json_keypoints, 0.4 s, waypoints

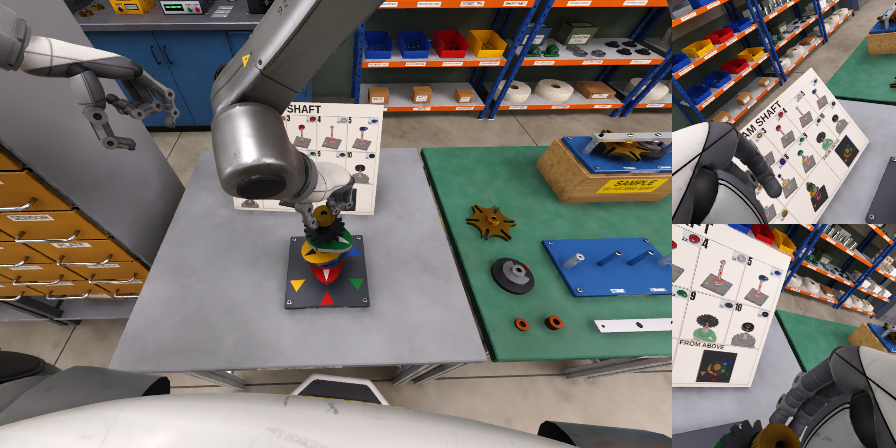R 434 62 233, 0 0 -100, 79 -61 0, 37, tips 14 23 134, 26 76 136, 7 77 136, -11 43 71. L 459 334 368, -11 -20 -97, -89 46 0, 34, tips 14 -16 125, 16 -86 126, 7 -47 80, -11 -44 71. Base. Head 6 53. Camera 127 10 616, 60 6 -80, 10 -100 0
{"right": {"points": [434.1, 61.8, 353.5, 411.5, 79.8, 233.5, 456.9, 44.8, 233.4], "thumb": [14.0, 22.9, 134.3], "index": [25.7, 76.2, 135.8], "middle": [6.9, 76.6, 136.1], "ring": [-10.7, 43.2, 71.0]}, "left": {"points": [472.2, 358.6, 484.7, 435.3, 346.9, 367.9, 483.2, 322.1, 367.7], "thumb": [13.8, -16.3, 124.8], "index": [16.2, -85.7, 126.3], "middle": [6.9, -47.3, 79.9], "ring": [-10.6, -43.7, 71.4]}, "base": [0.0, 0.0, 0.000], "head": [0.097, 0.926]}

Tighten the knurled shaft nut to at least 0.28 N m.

{"right": {"points": [434.4, 63.0, 352.5, 432.8, 82.6, 232.5, 436.9, 43.4, 232.5], "thumb": [16.6, 49.7, 126.8], "index": [23.9, 62.6, 132.4], "middle": [6.0, 62.9, 130.7], "ring": [-10.8, 43.2, 68.0]}, "left": {"points": [472.8, 359.5, 484.3, 435.8, 347.9, 367.7, 483.1, 322.5, 367.5], "thumb": [13.3, -16.6, 125.0], "index": [16.3, -85.8, 127.0], "middle": [6.9, -47.3, 79.8], "ring": [-10.6, -43.7, 71.5]}}
